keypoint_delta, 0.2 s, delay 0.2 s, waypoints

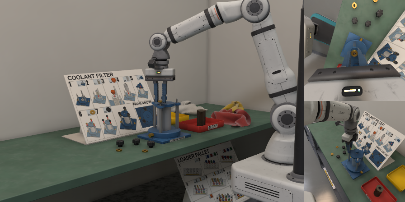R 32 230 1498, 0 100 -1, -96 0 29, 20. Camera 401, 0 16 99, 100 1 0

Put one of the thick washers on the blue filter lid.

R500510500496500502504500499
